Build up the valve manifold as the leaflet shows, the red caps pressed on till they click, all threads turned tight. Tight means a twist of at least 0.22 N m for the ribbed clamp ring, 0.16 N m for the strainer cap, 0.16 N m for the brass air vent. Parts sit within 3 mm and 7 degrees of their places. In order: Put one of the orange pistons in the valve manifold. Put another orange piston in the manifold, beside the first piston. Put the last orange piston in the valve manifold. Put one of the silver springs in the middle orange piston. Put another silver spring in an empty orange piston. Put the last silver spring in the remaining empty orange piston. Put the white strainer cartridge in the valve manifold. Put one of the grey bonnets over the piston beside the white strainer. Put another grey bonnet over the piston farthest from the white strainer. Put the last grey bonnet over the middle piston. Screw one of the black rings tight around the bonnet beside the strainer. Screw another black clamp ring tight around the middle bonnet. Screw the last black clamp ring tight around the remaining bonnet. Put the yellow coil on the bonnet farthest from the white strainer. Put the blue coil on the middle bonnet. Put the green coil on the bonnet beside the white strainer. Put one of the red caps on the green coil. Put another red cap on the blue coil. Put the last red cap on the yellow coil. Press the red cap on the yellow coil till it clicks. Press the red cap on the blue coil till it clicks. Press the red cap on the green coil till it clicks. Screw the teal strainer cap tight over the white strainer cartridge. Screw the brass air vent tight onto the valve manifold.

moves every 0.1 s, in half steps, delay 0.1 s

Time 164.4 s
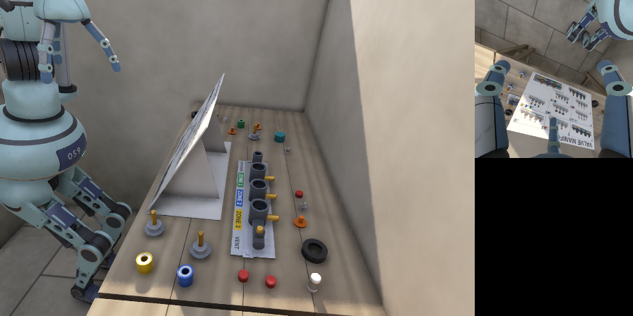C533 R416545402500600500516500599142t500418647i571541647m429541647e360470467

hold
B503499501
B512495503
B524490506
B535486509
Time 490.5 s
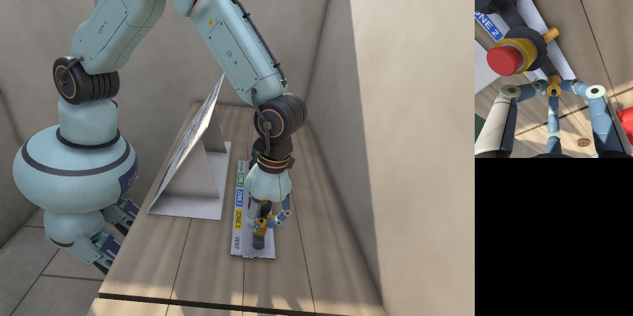C533 R522612361499600500532500405023t500480646i517511646m483509646e466497402

R504498500499602498500t500519490i481485487m522488487
R504498500500604500500
R504498500500604500500
R504498500499604498500
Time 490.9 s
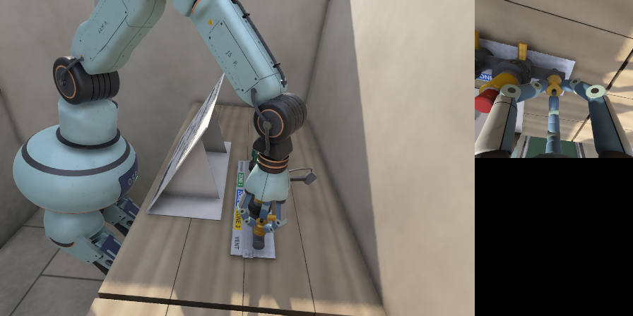C533 R522612361499600500457500410023t500480646i517511646m484509646e466497402

R504498500499604498500
R504496500499604498500
R504496499500602500500
R504498499500602500500
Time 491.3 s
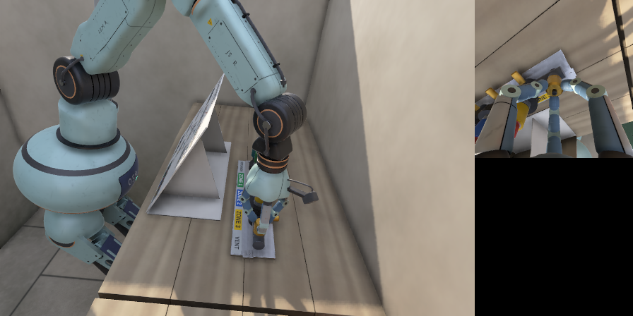C533 R522612361500600500406500465023t500481646i518511646m484510646e466497402

R504498499497598499500
R504496499497586499500
R504496499500560500500
R504498499500528500500
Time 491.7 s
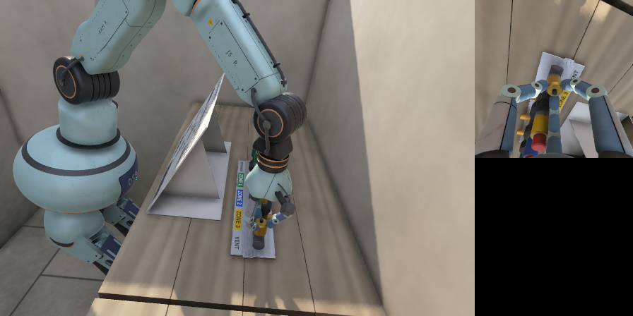C533 R523612361500600500405500530023t500481646i518511646m485510646e466497402

Rt500518491i479485486m519486487
R501496497
hold
Rt500509496i489492494m510493494
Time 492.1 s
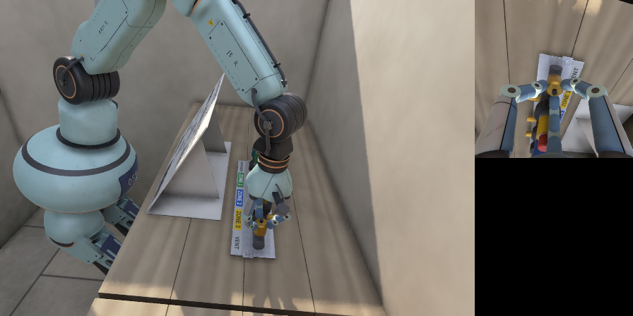C533 R523612361500600500407500537023t500481646i518511646m485510646e466497402

Rt500501500i500500501m501500500
R502496499499496498500t500498500i502501500m498501500
R502498499t500496500i504502500m497502500
R501494497500486500500
R501484497500468500500t500497500m498501500
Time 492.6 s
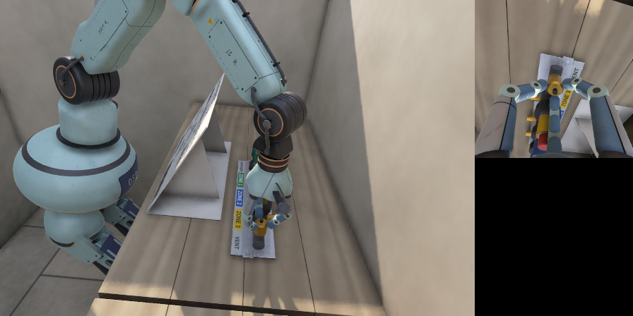C533 R523612361501600500407501536028t500479646i521513647m483512646e466497402

R500480500500448500500t500498500m497501500
R500488500500428500500t500498500m497501500
R500498500500416500500m497501500
R500500500500412500500t500498500
